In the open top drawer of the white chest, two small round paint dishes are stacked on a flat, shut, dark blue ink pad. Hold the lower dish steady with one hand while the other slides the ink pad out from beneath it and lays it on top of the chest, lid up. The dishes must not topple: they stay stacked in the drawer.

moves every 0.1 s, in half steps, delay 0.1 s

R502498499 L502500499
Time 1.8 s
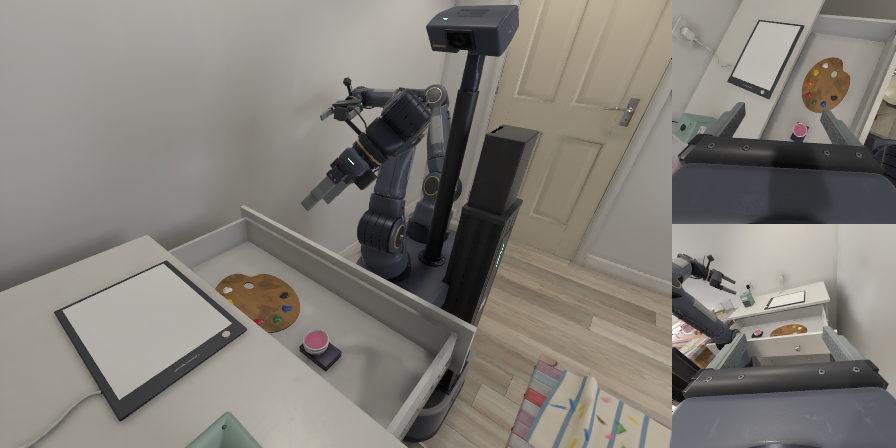C531 R502573566454516413415518549110e597557579 L493575397432573494529534589110e550544476

R500500490 L502500496
R499500476503496500500 L505500494503502500500
R497500450506492501500 L507504487507506500500
R497500424510488503500 L513508480509510498500
R495502405511486501500 L514528476510512497500
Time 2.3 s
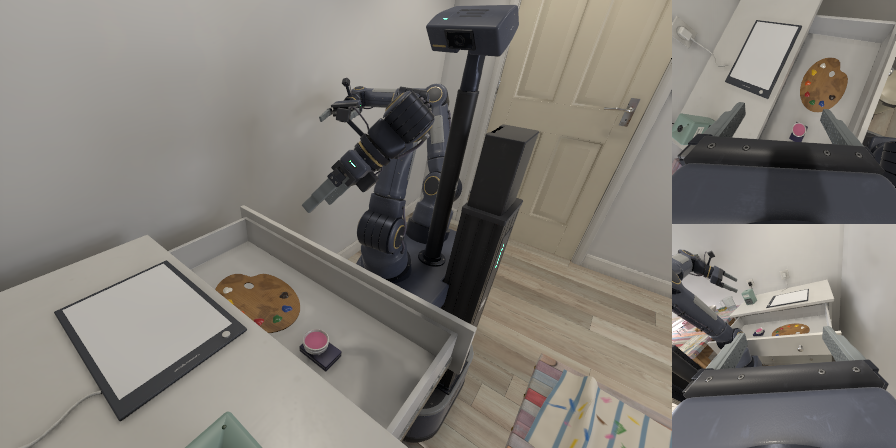C531 R501573560457518412413517546110e597557578 L494576396432573498531532589110e550543473

R493506396511486501500 L518554474512512499496
R492520395511486501500 L516578475513512497500
R495534395510486503500 L516594475512510499496
R495544398510486503500 L517600477510510497500e472490441
R493552396511486501500 L519604475510510497494e459490431
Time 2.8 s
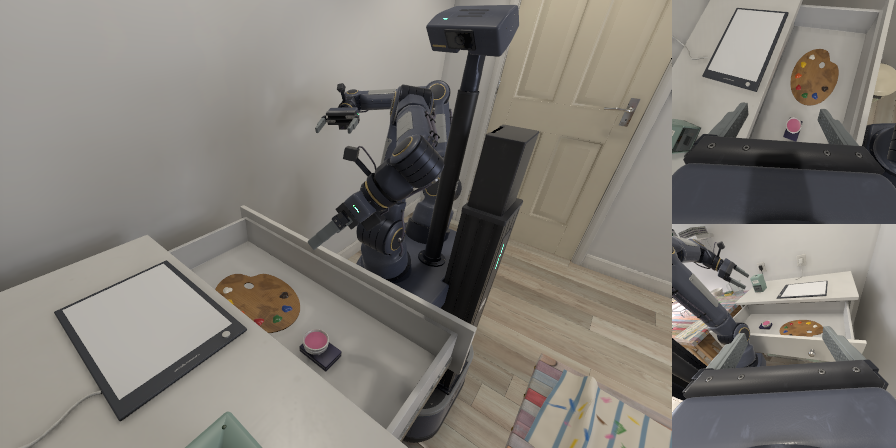C531 R500578533468526409407511536110e595553573 L498593389434574512541522589102e549540460

R493556396511486501500 L519604475510512497500
R493556396511486501494 L517604477512512499496
R494554401510486503500 L517600477510510497500
R494552404510486503500 L517598477510510497500
R493552409508488501500 L516594478510510497496e345550387
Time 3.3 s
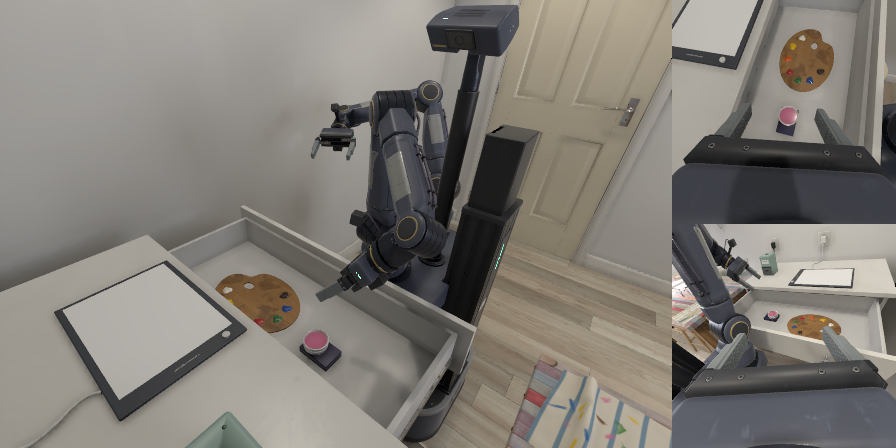C531 R498593507479534408403507524104e587553571 L503620383437573526550513586092e534539439

R492552405511488501496 L514596476510510497500e348576378
R494554404511488501492 L519600475510510497500e383592378
R496554400511486501500 L520602477512512499500
R495554402510486503496 L517598479512512499500
R494554401510486503500 L515592483509510498500
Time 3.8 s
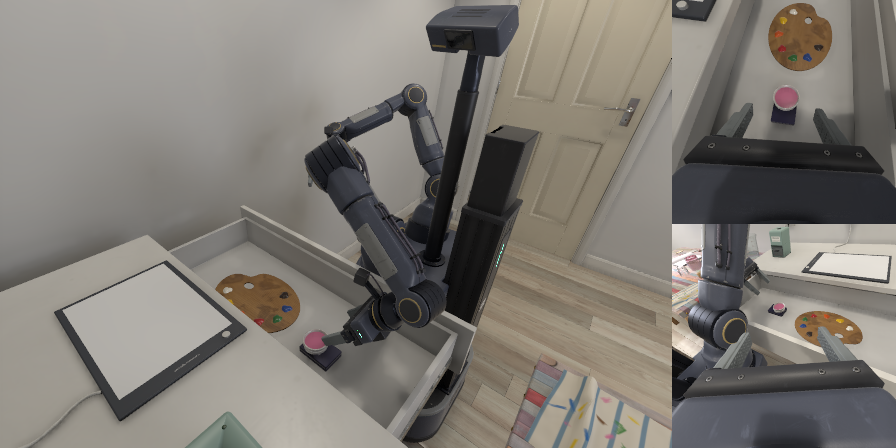C531 R497607482490542410401504513092e571556567 L507645377441571539558503581088e502559408

R493554402510486503497 L513578487506506498500
R493554402511486501500 L508554491
R494556401511486501496 L506530495
R496556400510486503500 L503512498
R493556402510488503500
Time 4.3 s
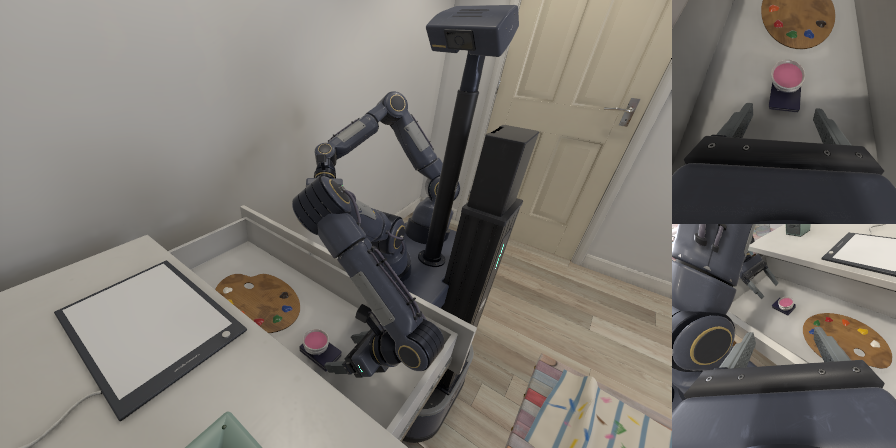C531 R495621455501550414400501500085e552561554 L509661375443569544561500579088e497574393

R491556401510488503500
R493554402510486503500
R494556401510486503500
R494556401510486503497
R494556401511486501500
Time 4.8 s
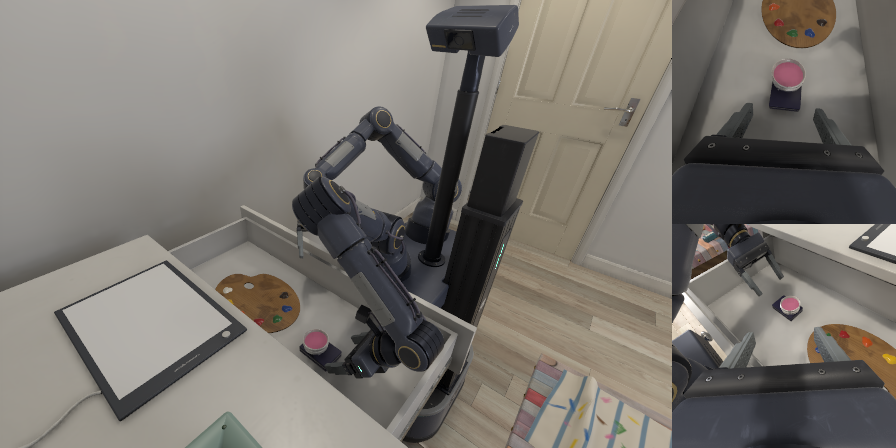C531 R493636430510558419401500487085e537569532 L509661375443570544561500579088e497574393

R494554401511486501500
R494552406510488503500
R493552412508488504500
R493550422508490504500
R495542441507494502500
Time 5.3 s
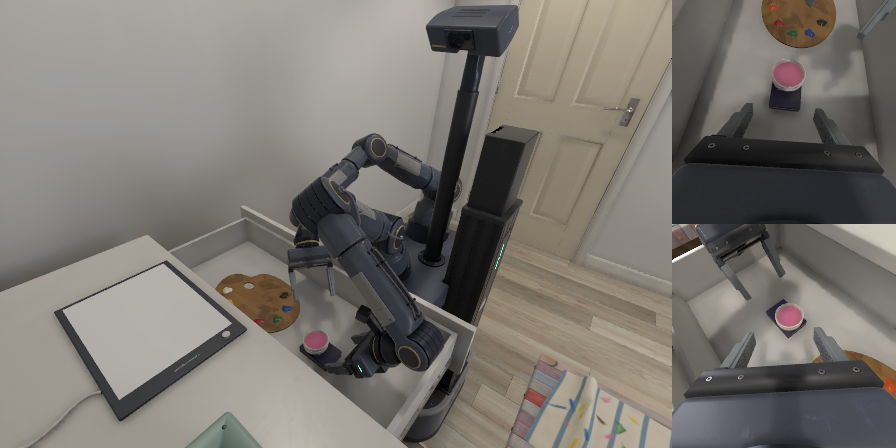C531 R492651405519565427403500475082e531583505 L509661375443570544561500579088e497574393

R498528464503496500500
R500514480
hold
hold
hold
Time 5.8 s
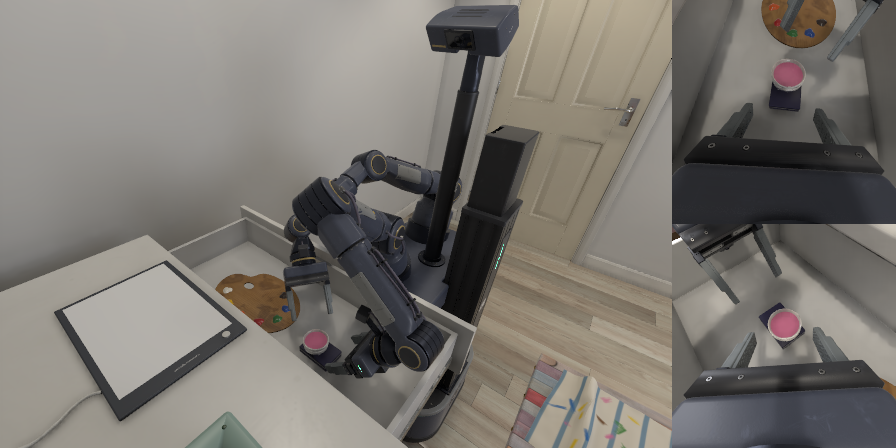C531 R491656397521567429404500472082e530593494 L509661375443570544561500579088e497574393

hold
hold
hold
R502498503
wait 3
R504508492 L493508508500502500500
R507520482 L487520515500504500500
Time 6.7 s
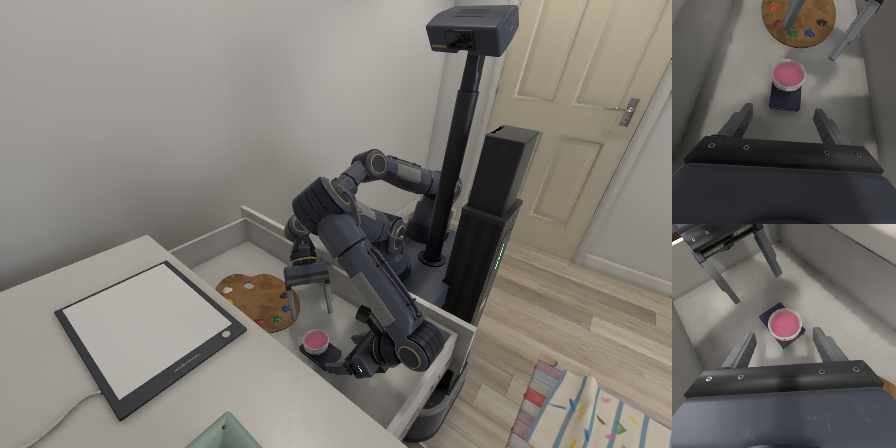C531 R491656398521567429404500472082e530592494 L509661375443570544561500579088e497574393

R508534471 L477534526500506500500
R508540464 L472542529
R509542465 L474542528500504500500
R510538467500502503474 L477538526
R507526480 L485526517
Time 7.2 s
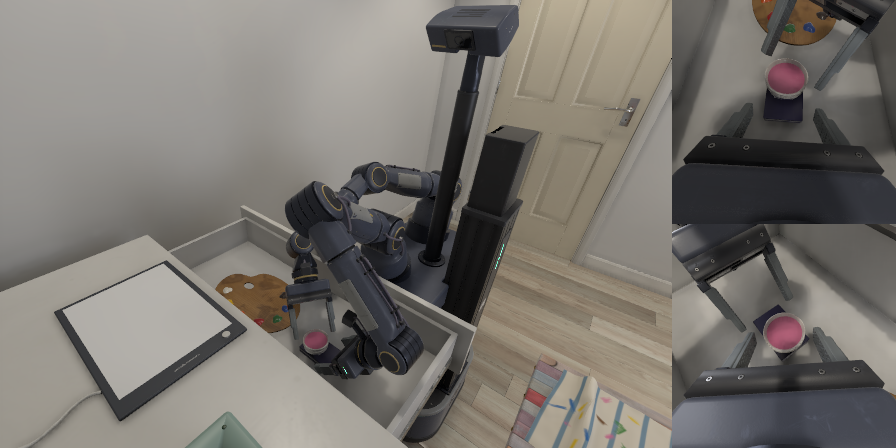C531 R493666390521567429404500472082e530600487 L503670381445569547565499576088e493577394

R506514488500500500500 L490514510
L496506505
R502502499
hold
R503502500500500500492 L502498499498500501463
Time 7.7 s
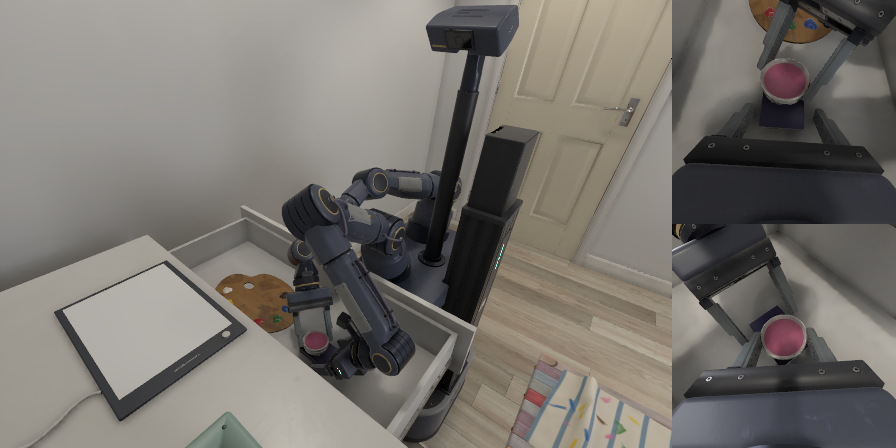C531 R494668387520567429404500473063e531603485 L501674383445569547565500576088e492578394

hold
hold
hold
hold
hold
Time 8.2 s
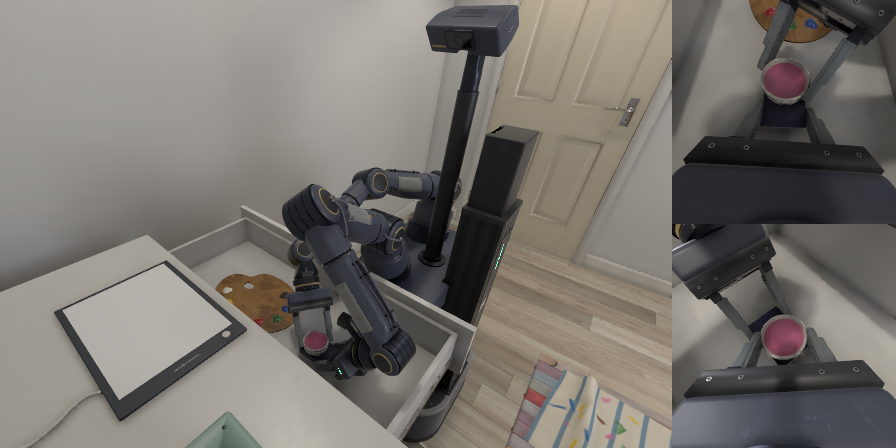C531 R494668387520567428404500473063e531603485 L501673382445570546565500576060e492578394

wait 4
L501496504
hold
hold
L501496502
hold
L503496500
L508496497
L514496489
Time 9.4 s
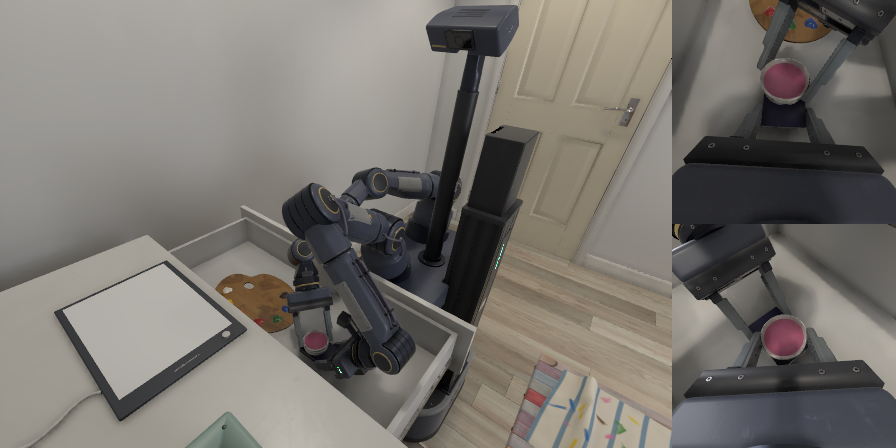C531 R494668387520567428404500473063e531603485 L501673382445570546564500576060e492578394

R500502503 L527498479
L535498470
L540498467500500500500
L540498467
L540500467e515530471
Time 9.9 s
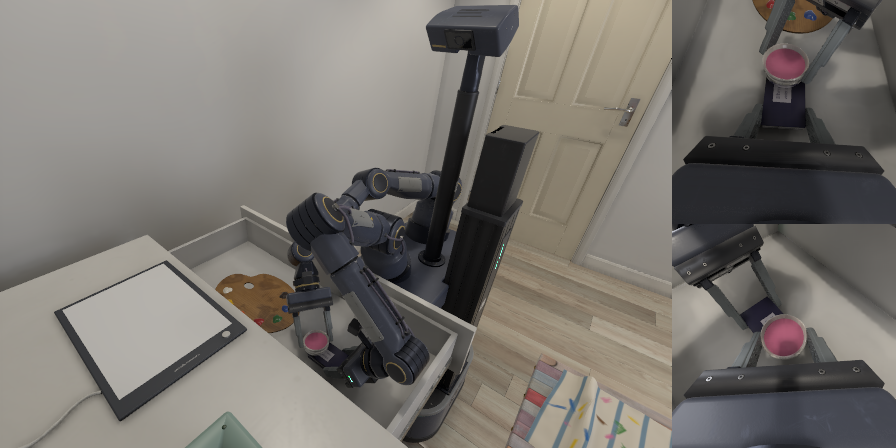C531 R494668387520567428404500473063e531603485 L507673377445569547565500576060e495582389

L537498469
L530490474
R501498502 L521476484
R501504502 L510454493500496500500
R501510502 L503436498500492500500e514452522
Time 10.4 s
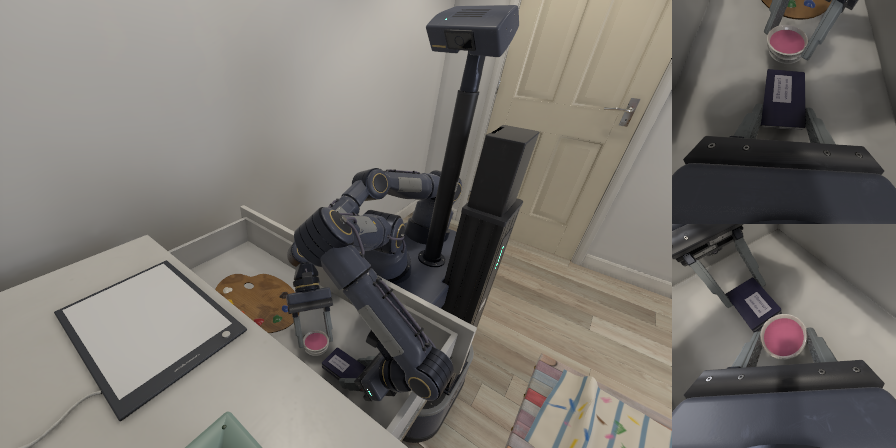C531 R494669387520567429404500473063e531603484 L515671370445570547565500576060e499585384

R501516502 L499426498500480500500e524434532
R501516502 L498426497501472502500
R501514502 L498440497501470502500
R501506502 L498458497500476500500
R501502502 L498480501500488500500
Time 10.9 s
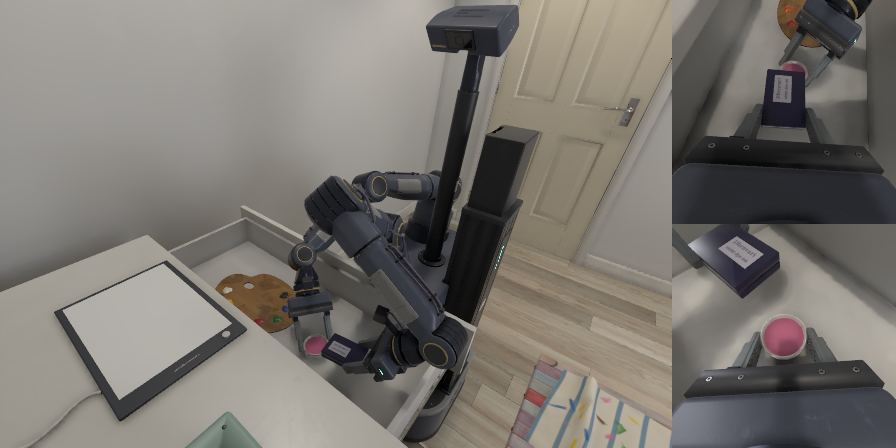C531 R494673387520567429404500473063e531606484 L515655369438569536550500587060e503571392

L500492500
hold
hold
R502502503500500500525 L500486500500492500500
L499470498500482500500
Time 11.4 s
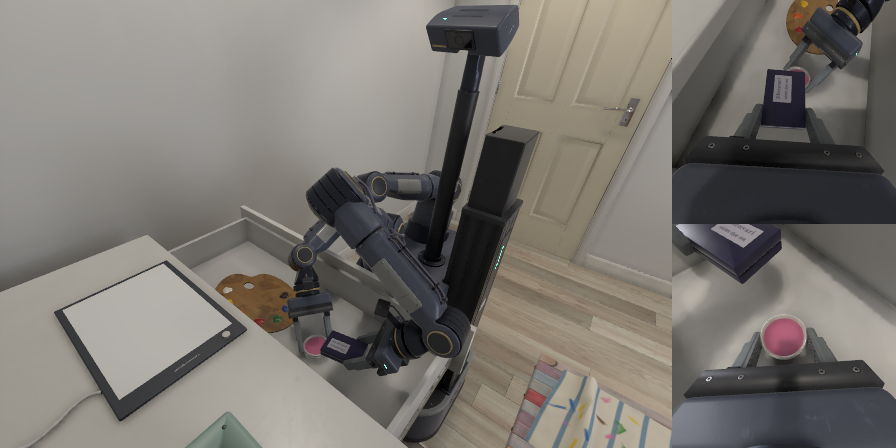C531 R494673387520567428404500473063e531606484 L515652368436569533545500589060e504569393

L494450495498470501500
L484438489498464501500
L471432485500462500500
R500496503 L457430480501460502500
R499492506 L450440478501460502500
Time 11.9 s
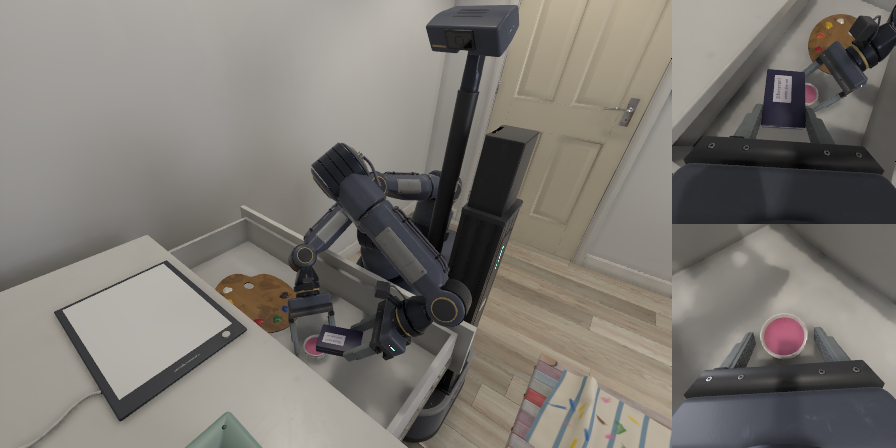C531 R494673387520567428404500473088e530606484 L512640366430570515521500598060e506558405

R497486512 L448452475500460500500
R496470524 L448470475500460500500
R494454535500500500511 L448484475498460501500
R492432542 L448494475498458501500
R490418546500500500522 L449498473500458500500
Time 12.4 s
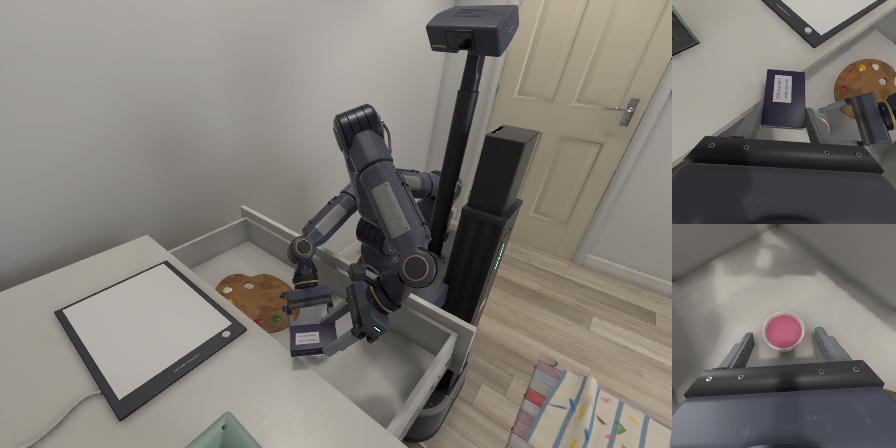C531 R493668391520567428404500473088e530601488 L498630359429569490485500599060e516545425

R490410543 L450498475500460500500
R489410539 L449498473500460500500
R494422528 L450498475500460500500
R496436518 L450498475499460498500
R500456510 L453502475497460500500
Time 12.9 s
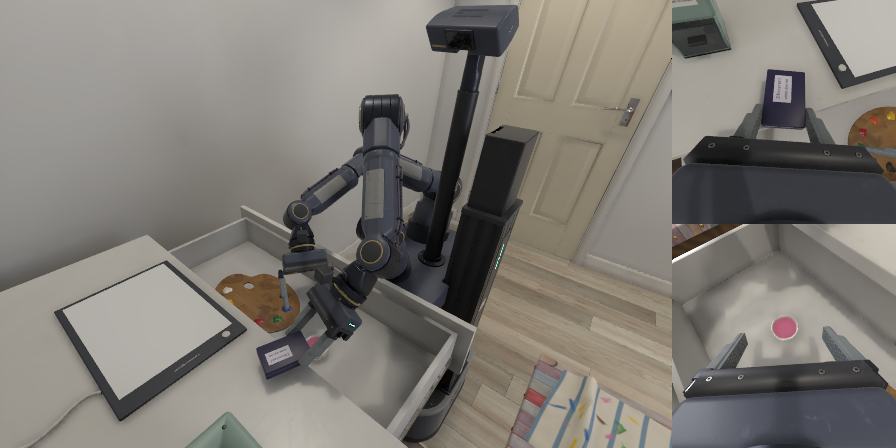C531 R490647401520567428404500473110e532587497 L485630352437569465451499587060e528541434

R501474504 L454506477498460501500
R503490500 L464514482500464500500
R502496499 L471518485500470500500
R503498500 L483518491500482500500
L491518495500492500500
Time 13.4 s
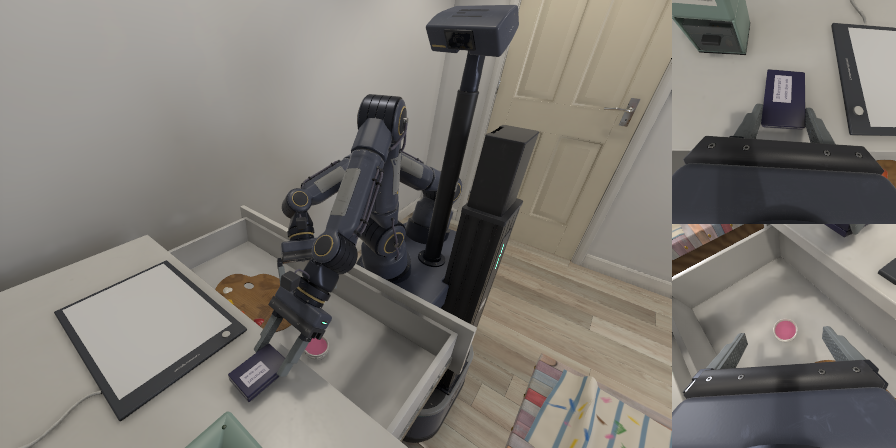C531 R489640402520567428404500473110e533584498 L474633346452569447426500567060e527541432

L499510498
L500506500
hold
hold
hold
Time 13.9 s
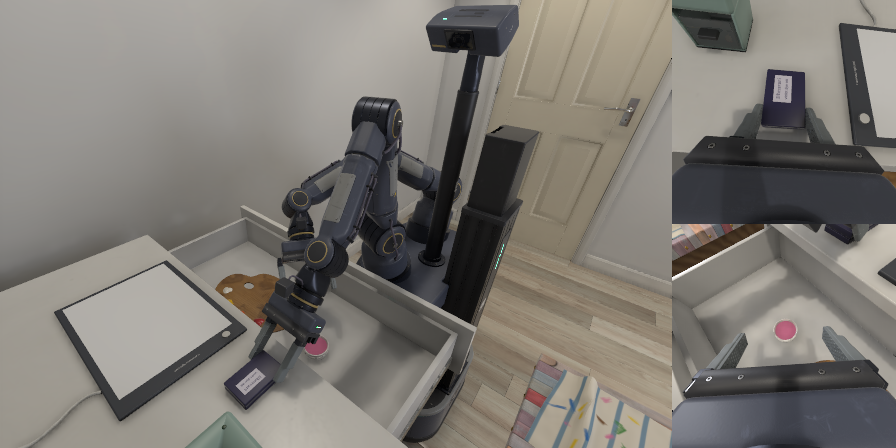C531 R490640402520567428404500473110e533584498 L472635345454569444423500564060e525542431

L501502502500500500518
hold
hold
L504502502
hold
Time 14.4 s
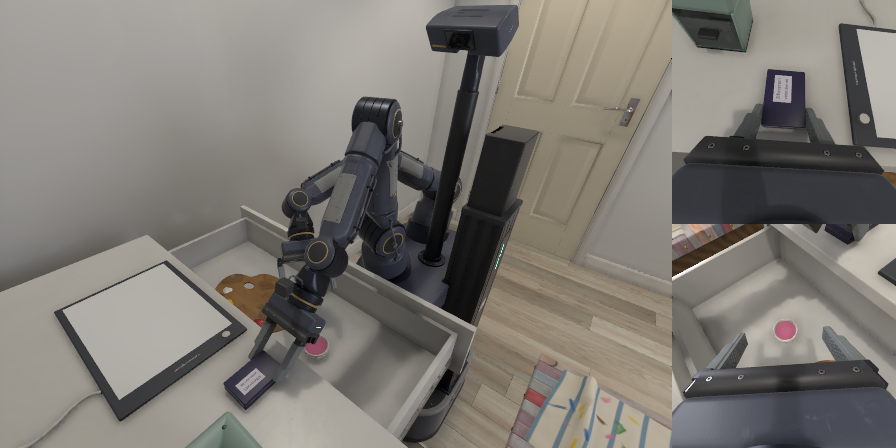C531 R489640402520567428404500473110e533584498 L472635345454569444423500564060e525542431

L503500500
L504494502500500500511
L508486507
L515472516500500500510
L524454527
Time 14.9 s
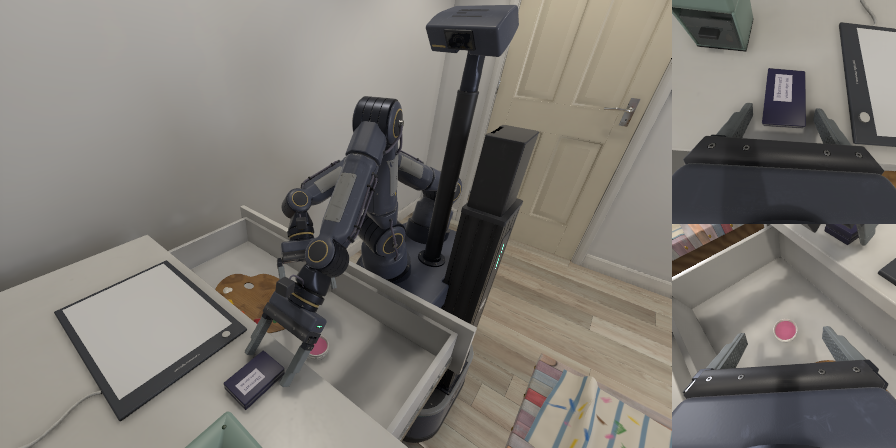C531 R489640402520567428404500473110e533584498 L473635346454569444423500564089e526541431

L531440534500500500511
L535432539
L535434539
L534436537
L526448530
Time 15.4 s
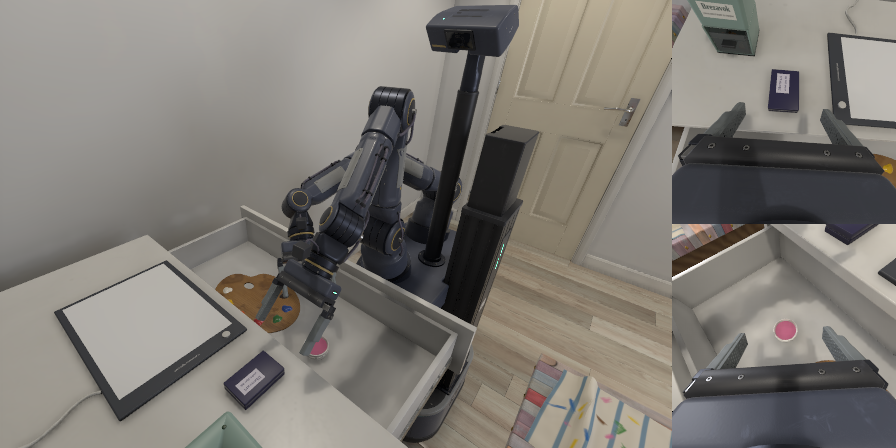C531 R490640402520567428404500473110e533584498 L480620355454569444423500564110e535539448

L519462521
L510480510
hold
hold
hold
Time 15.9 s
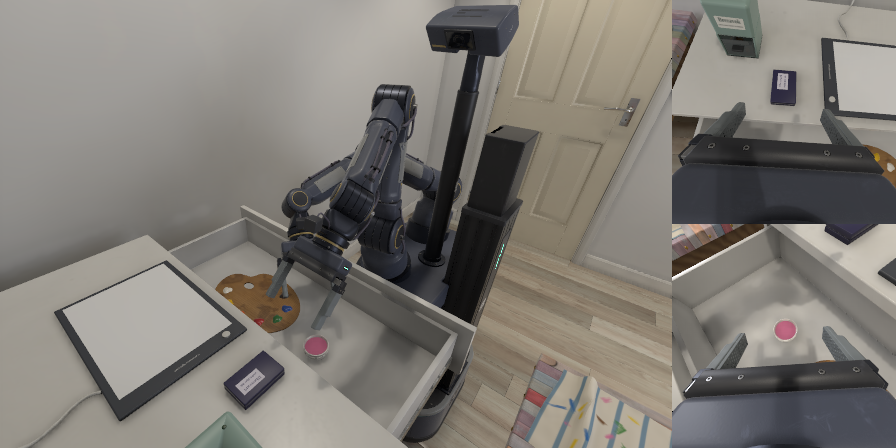C531 R489640402520567428404500473110e533584498 L484612359454569445423500564110e538539458

hold
hold
L503498500
hold
hold
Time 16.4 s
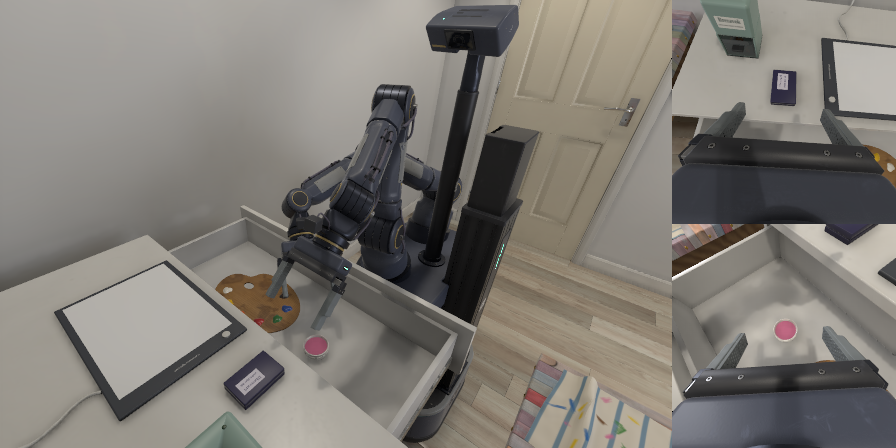C531 R489640402520567428404500473110e533584498 L484612359454569445423500564110e537539458

hold
hold
hold
hold
hold
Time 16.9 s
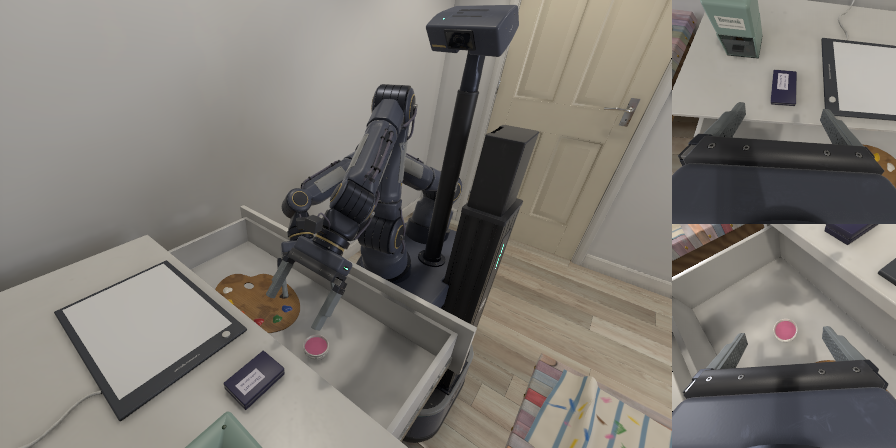C531 R489640402520567428404500473110e533584498 L484612359454569445423500564110e538539458

done
